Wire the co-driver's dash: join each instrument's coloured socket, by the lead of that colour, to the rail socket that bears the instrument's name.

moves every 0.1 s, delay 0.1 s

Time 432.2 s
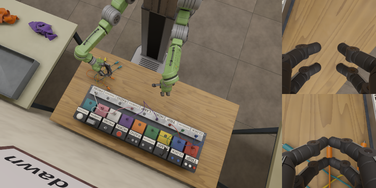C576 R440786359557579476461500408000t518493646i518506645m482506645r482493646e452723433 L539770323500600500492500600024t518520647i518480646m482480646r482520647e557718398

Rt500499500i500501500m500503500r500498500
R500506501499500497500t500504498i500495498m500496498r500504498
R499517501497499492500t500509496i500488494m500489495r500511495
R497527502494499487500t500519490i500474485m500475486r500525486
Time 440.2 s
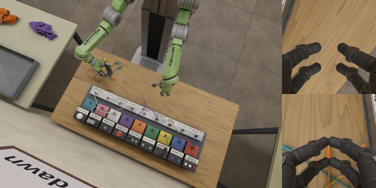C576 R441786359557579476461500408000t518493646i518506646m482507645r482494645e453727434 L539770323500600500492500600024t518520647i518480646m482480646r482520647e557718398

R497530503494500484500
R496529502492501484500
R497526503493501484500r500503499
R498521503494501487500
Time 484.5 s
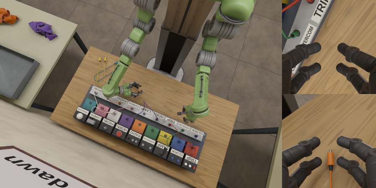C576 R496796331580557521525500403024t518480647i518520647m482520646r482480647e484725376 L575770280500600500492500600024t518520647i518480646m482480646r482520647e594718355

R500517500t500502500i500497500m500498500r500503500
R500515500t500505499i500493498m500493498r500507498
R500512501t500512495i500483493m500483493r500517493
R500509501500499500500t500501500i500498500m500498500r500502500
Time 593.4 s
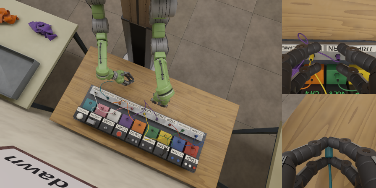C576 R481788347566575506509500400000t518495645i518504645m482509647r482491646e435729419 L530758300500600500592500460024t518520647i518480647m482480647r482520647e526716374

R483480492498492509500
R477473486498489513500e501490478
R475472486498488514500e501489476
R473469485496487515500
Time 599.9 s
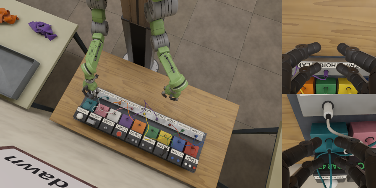C576 R411781318482588457592499460021t518481646i518518646m482518646r482482646e433735421 L549761313499600500592500460024t518520647i518480647m482480647r482520647e528720384

R518479543505500498500t500494500i500506500m500506500r500494500 L522504514
R519484546505500498500i500506500m500506500r500494500 L517503511
R520488547506500497500 L510501508
R520490548506500497500e500496532
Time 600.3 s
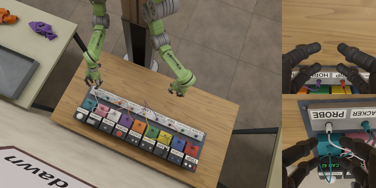C576 R419772335484591462592500460032t518475647i518524646m482524647r482476646e434733434 L559763319500600500592500460024t518520647i518480647m482480647r482520647e528721386

R520491548506500497500
R519492547506500498500
R517492543506500498500
R516493539506500497500
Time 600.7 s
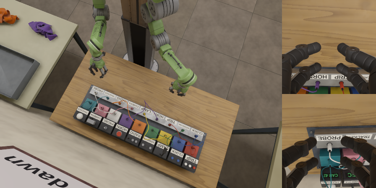C576 R427768354487594469592500460036t518474647i518526646m482526647r482474646e434731448 L560763320500600500592500460024t518520647i518480647m482480647r482520647e528722387

R514493534506500497500
R512494529506500497500
R510496523505499498500
R508497518504499498500
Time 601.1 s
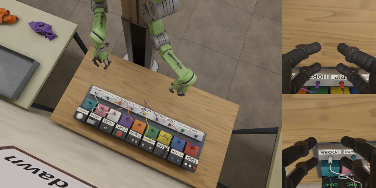C576 R433765369490596476592500460036t518474647i518526646m482526647r482474646e431726457 L560763320500600500592500460024t518520647i518480647m482480647r482520647e528722387

R504498510503500499500
R501499504
hold
hold
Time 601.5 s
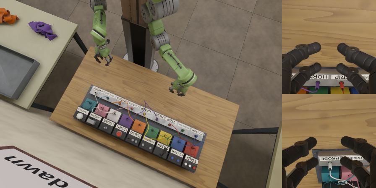C576 R435764373491597479592500460036t518474647i518526646m482526647r482474646e430725459 L560763320500600500592500460024t518520647i518480647m482480647r482520647e528722387

hold
hold
R500501500
hold
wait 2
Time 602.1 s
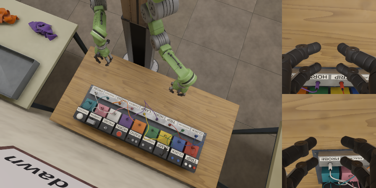C576 R435764373491598480592500460036t518474647i518526646m482526647r482474646e430725459 L560763320500600500592500460024t518520647i518480647m482480647r482520647e528722387

hold
hold
hold
hold
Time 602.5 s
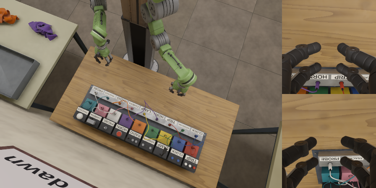C576 R435764373491598480592500460036t518474647i518526646m482526647r482474646e430725459 L560763320500600500592500460024t518520647i518480647m482480647r482520647e528722387

hold
hold
hold
hold
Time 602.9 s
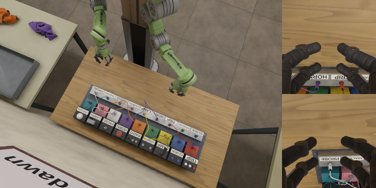C576 R435764373491598480592500460036t518474647i518526646m482526647r482474646e430725459 L560763320500600500592500460024t518520647i518480647m482480647r482520647e528722387

done
